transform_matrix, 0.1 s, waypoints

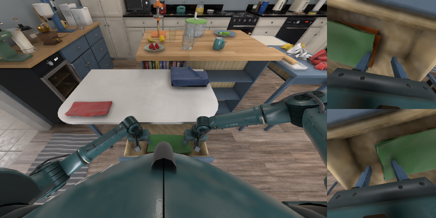R 385 -157 719, 4 11 -99, 0 99 11, 58. L 384 121 721, 4 -11 -99, 0 99 -11, 58. Base. Head 0 49. Camera 107 0 1340, 66 0 -75, 0 -100 0
right matrix: -0.999 0.002 0.037 0.385 0.006 0.994 0.109 -0.157 -0.037 0.109 -0.993 0.719; gripper: 0.058
left matrix: -0.999 0.004 0.039 0.384 -0.001 0.994 -0.113 0.121 -0.040 -0.113 -0.993 0.721; gripper: 0.058
base: 0.000 0.000 0.000
head: 0.001 0.852

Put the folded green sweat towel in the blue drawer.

right matrix: -0.999 0.002 0.037 0.386 0.005 0.995 0.100 -0.162 -0.037 0.100 -0.994 0.723; gripper: 0.054
left matrix: -0.999 0.003 0.038 0.384 -0.001 0.994 -0.112 0.125 -0.038 -0.112 -0.993 0.724; gripper: 0.054
head: 0.007 0.841
